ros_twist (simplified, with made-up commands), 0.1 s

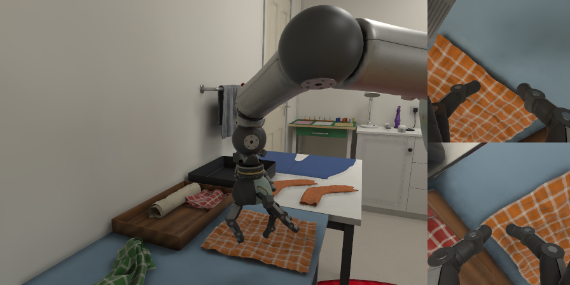R 625 -86 89, -6 6 -100, -91 41 8, 17, tips 0 -18 145, 23 103 129, 0 17 146, -23 103 129. L 490 236 98, -5 -5 -100, 78 63 -7, 46, tips 0 33 145, 23 -98 133, 0 -31 146, -23 -102 129. Camera 283 869 448, 43 -88 -19, -90 -44 0

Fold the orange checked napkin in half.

right_twist: {linear: {x: -0.003, y: 0.080, z: -0.003}, angular: {x: -0.05, y: -0.01, z: -0.52}}
right_gripper: {position: 0.031}
right_thumb: {thumb_x: 0.000, thumb_y: -0.033, thumb_z: 0.000}
right_index: {index_x: 0.000, index_y: 0.000, index_z: 0.000}
right_middle: {middle_x: 0.000, middle_y: 0.032, middle_z: 0.000}
right_ring: {ring_x: 0.000, ring_y: 0.000, ring_z: 0.000}
left_twist: {linear: {x: -0.052, y: -0.082, z: -0.001}, angular: {x: 0.05, y: -0.03, z: 0.40}}
left_gripper: {position: 0.048}
left_thumb: {thumb_x: 0.000, thumb_y: 0.000, thumb_z: 0.000}
left_index: {index_x: 0.000, index_y: 0.000, index_z: 0.000}
left_middle: {middle_x: 0.000, middle_y: 0.000, middle_z: 0.000}
left_ring: {ring_x: 0.000, ring_y: 0.000, ring_z: 0.000}
